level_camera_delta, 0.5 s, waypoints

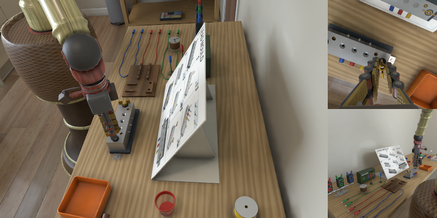R -214 579 493, -1 100 1, 30 1 -95, 14. Camera 672, -7 71 70, 99 10 0

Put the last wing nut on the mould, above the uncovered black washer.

R501513501500500500494
